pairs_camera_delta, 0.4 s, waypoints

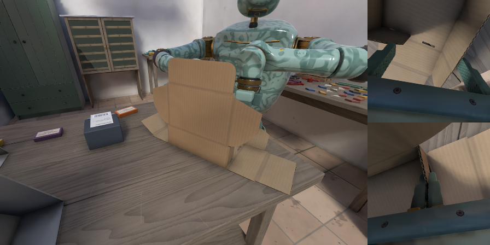R -22 15 627, -28 94 19, -71 -33 62, 2. L 189 9 550, -5 92 38, 49 -31 81, 104. Base. Camera 365, -1 -88 -48

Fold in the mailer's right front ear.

R: position x=-2 y=+5 z=+4 rotation rx=+0.9 ry=-0.1 rz=+0.5 grip=-2 | L: position x=-7 y=+19 z=-12 rotation rx=+0.4 ry=+4.0 rz=+1.9 grip=-1 | base forward=+0 left=+0 turn_left=+0.0
